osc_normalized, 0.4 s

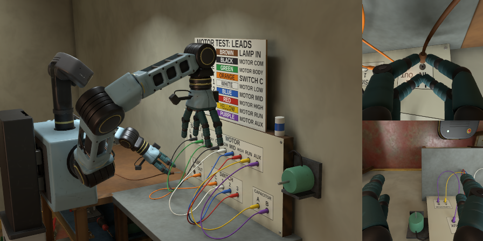R 320 -419 384, 0 0 -100, 0 100 0, 112, tips 19 -66 131, 19 66 131, -19 66 131, -19 -66 131. L 534 219 88, 72 -24 -65, 32 95 -1, 6, tips 18 11 130, 19 -11 130, -19 -6 128, -19 6 129. Base. Camera -304 -1501 691, 45 87 -20, 88 -47 -3

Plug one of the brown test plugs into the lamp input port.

[0.002, -0.002, -0.001, 0.000, 0.000, 0.000, -1.00, 0.000, 0.000, 0.000, 0.000, 0.000, 0.000, 0.000, 0.000, 0.000, 0.000, 0.000, 0.000, 0.141, -0.130, -0.007, -0.003, -0.011, 0.292, 1.00, 0.000, 0.000, 0.000, 0.000, 0.000, 0.000, 0.000, 0.000, 0.000, 0.000, 0.000, 0.000, 0.000, 0.000, 0.000]
